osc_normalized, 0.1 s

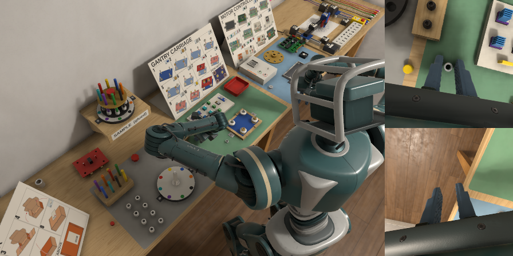R 401 -275 968, 0 0 -100, 57 82 0, 23. L 461 207 867, 42 23 -88, 47 -89 -1, 21. Base. Camera -279 531 1946, 58 -23 -78, -37 -93 0

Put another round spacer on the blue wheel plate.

[0.000, 0.000, 0.000, 0.000, 0.000, 0.000, 0.58, -0.003, -0.001, -0.006, -0.069, 0.130, 0.007, 0.63, 0.000, 0.000, 0.000]
